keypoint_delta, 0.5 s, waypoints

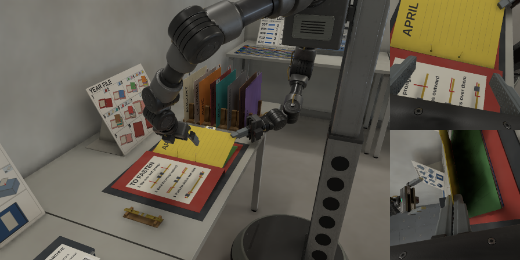R 168 631 1265, -90 20 -40, 10 96 25, 0. L -44 545 1068, 28 71 65, 92 0 -40, 110. Base. Camera 690, 0 43 90, 100 -1 0

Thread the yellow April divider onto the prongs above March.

R500500501497469492503531508 L500500500 B500500500
